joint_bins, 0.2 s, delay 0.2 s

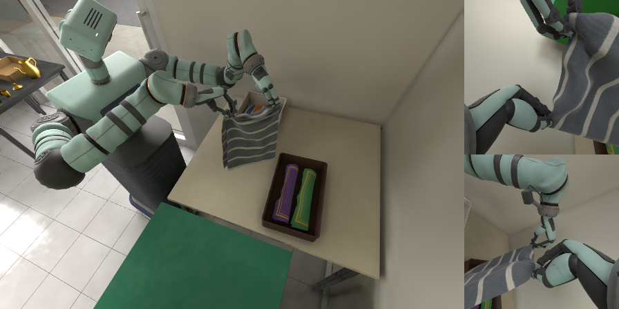R joints 114 46 -67 98 78 -62 50, 582 68 410, 52 15 -84, 49 76 43, 0, tips 14 34 103, 18 46 105, 1 45 105. L joints 78 41 -10 92 77 -101 21, 669 186 394, 50 9 -86, -69 64 -34, 0, tips 13 -30 105, 19 -43 106, 5 -42 106. Torso joints 176. Base. Camera 867 -321 838, -37 49 -79, 85 53 -7

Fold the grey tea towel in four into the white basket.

128 129 128 129 128 128 128 0 128 128 128 128 128 128 128 128 128 128 128 128 129 128 127 129 0 128 128 128 128 128 128 128 128 128 128 128 125 149
